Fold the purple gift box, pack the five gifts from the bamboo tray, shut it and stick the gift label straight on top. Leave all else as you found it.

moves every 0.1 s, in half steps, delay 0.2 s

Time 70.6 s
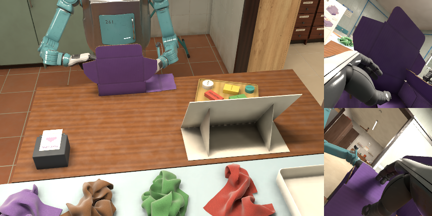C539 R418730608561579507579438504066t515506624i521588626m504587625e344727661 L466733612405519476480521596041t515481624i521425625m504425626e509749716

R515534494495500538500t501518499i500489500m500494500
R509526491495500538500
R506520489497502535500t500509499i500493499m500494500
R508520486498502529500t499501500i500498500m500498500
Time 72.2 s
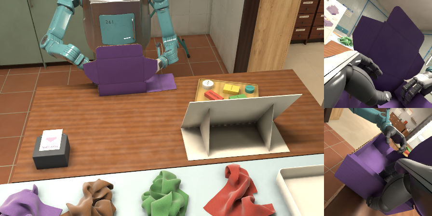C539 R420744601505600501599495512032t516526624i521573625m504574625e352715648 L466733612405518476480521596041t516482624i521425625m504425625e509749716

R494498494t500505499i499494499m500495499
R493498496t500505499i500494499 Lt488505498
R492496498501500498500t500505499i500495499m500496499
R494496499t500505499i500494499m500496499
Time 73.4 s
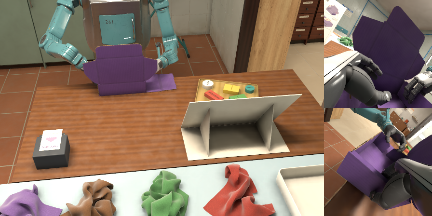C539 R417744600504600501599496512007t516539621i520560624m504562624e351714648 L466733612405518476480521596041t516481624i521425625m504425625e509749716

Rt501511496i500492498m500496499
Rt501512496 Lt489505499
Rt501514495i500491497m500495499 Lt489504499m499501501
R503500499t502516494i500490497m500495499
R503498499t502517493i499489496m500494498
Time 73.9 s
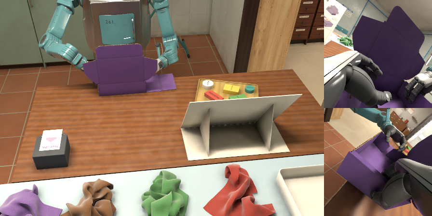C539 R417744600504600501599496512005t516540622i521559624m504560624e351714648 L466733612405519476480521596042t516482624i521425625m504425625e509749716

R503496499t502519492i499488496m500493498 Lm500501500
Rt502520491i499487495
Rt502521491i500486495 Lt489504499m500501499
Rt503523490m501492497
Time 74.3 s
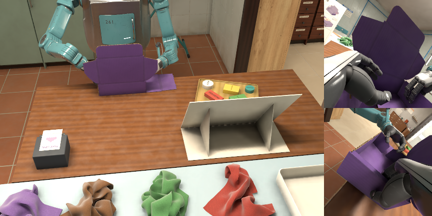C539 R417743601504600501599496512004t516540622i521558624m504559625e351714648 L466733612405519476480521596041t516481624i521425625m504425626e509749716

Rt503524489i499485494
hold
Rt502523490
Rt502518492i500488495m500494497
Rt501515495i500491497m500495498 L496516503t488506499i500497500m500497500
Rt501512495i500492497m500496498 L496486503492504498500t488508499i500496500m500495500
Rt501511496i499494498m500496499 L494458503488508493500m500495500
Rt501510496m500497499 L494456503481514489500t493506499
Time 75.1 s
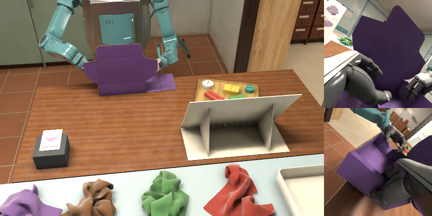C539 R417743600504600501599496512004t516539623i521558625m504559625e351714648 L466733612405519476480521596043t515482624i521424625m504424625e510749716

Rt501508497i500495498 L491472504476518485500t504500500m500499500
L491490504474520481500t509497501m500501500
L491494504475520479500
Ri500495499m500497499 L491494504475520479500t505497501
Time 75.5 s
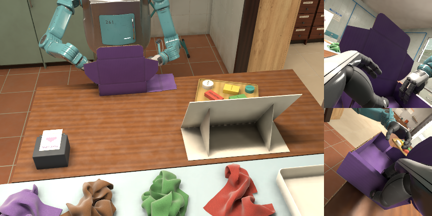C539 R418743600504600501599496512005t516540623i521559625m504560625e351714648 L465726613405526483493535593052t508488624i521422625m504420625e513747710

Rt500507498i499496499 L488494505477520480500t502497500i500503500m500503500
L488494505477520480500t501492500i500508500m500508500
L491492504476520478500t501488500i500512500m500512500
Ri500495499 L491494504476520478500t501498500i500501500m500501500
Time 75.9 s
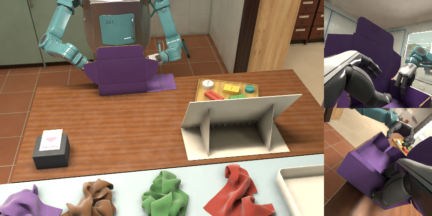C539 R418743600504600501599496512005t516539623i521559625m504560625e351714648 L463725614407536490510549586048t514485625i521422625m504422625e515745706

L490494506477520480500t500494499i500503499m500502499
L488494505477518480500t500498500i500503500m500503500
L490494506477518480500t500496500i500504500
Rt501509497i500495498m500496499 L490494506478520479500t500500501i500500501m500501500
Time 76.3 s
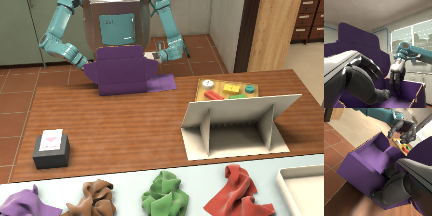C539 R418743600504600501599496512005t515539623i521559625m504560625e351714648 L460724616413550496532562572032t515476624i521430625m504429625e517741699

L490494506478520479500t500496499i500502499m500501499
L488494505476520478500t500498500i500501500m500501500
L487494507477520480500t500496499i500502499
L490494506477520480500t500494499i500504500m500502500
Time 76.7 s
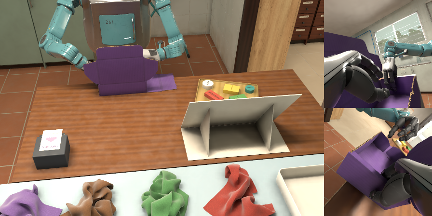C539 R418743600504600501599496512005t516539623i521559625m504560626e351714648 L459723617422562498551566555025t515473624i521433625m504432625e519737693

L490494506477520480500t500501500i500500501m500501500
L488494505476520478500i500499501
L487494507478520479500
L483496506478518479500
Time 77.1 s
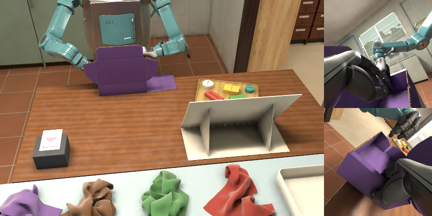C539 R418743600504600501599496512005t516539623i521559625m504560626e351714648 L457722618431573497567565535021t516470624i521435625m504434625e520733687

L471498502481518476500
L447500496487514470500
L423506490493508467500
L406510485500504466500
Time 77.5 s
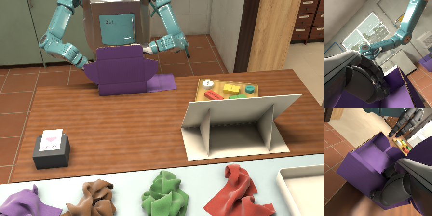C539 R418743600504600501599496512005t516539623i521559625m504560626e351714648 L452722619444583494581556515024t515473624i521434626m504434625e518729680

L399512481504502463500e445452433
L395514479504500463500e442440431
L401514480505498466500e434440441
L438508489503498479500
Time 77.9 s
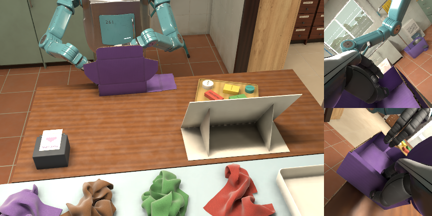C539 R418743600504600501599496512005t516539623i521559625m504560626e351714648 L433725615467594496594533512024t515473624i521434626m504434625e507719666

L476502498
hold
hold
hold
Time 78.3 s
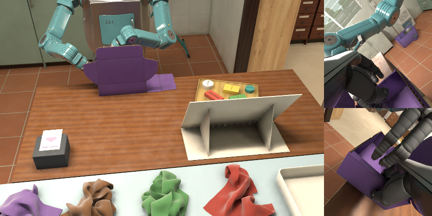C539 R418743600504600501599496512005t516539623i521559625m504560626e351714648 L423727614480598497597520514024t515473624i521434626m504434625e501714662

hold
hold
R497500501 L500498500
hold
hold
